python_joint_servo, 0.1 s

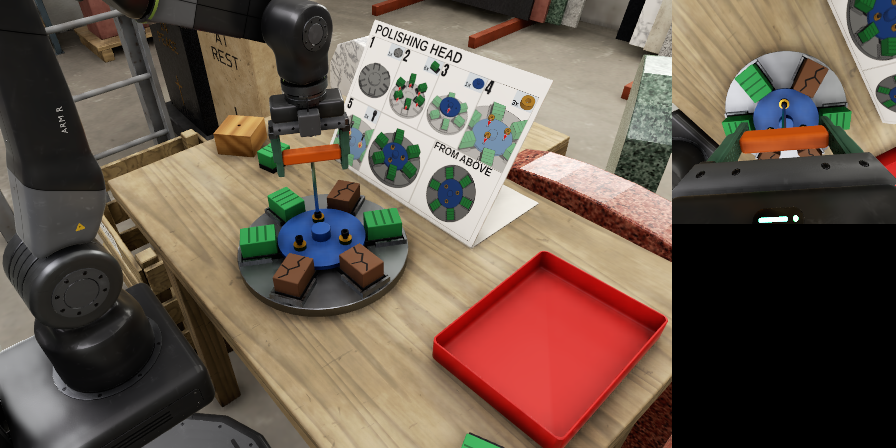R joints -6 19 96 0 65 127, 462 -21 158, 0 0 -100, 86 -50 0, 95. Torso joints 415. Base. Camera 67 -642 631, 44 63 -64, 79 -61 -6
arm.servo_j([-0.110, 0.330, 1.676, -0.001, 1.140, 2.210])
arm.gripper.move(0.095)
torso.move(0.415)
base.move(0.000, 0.000, 0.000)

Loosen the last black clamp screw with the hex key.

arm.servo_j([-0.110, 0.339, 1.688, 0.000, 1.118, 2.207])
arm.gripper.move(0.085)
